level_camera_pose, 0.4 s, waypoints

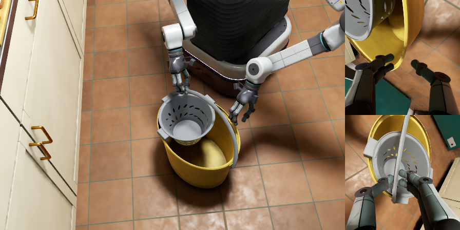R -17 1276 912, 17 75 -64, -49 -50 -72, 9, tips 0 -27 145, 12 0 147, -12 -1 145. L 208 1325 796, -26 86 -44, 80 45 40, 36, tips 0 27 145, 12 -26 147, -12 -26 147. Camera 1645, -4 85 53, 100 5 0
R496819478517575436451450428009t500500500i500500500m500500500 L552831449474586456580545540036t500500500i500500500m500500500

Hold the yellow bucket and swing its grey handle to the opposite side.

R496819478517575436451450428006t500502499i500499498 L549837450470585457584545530036i500499500
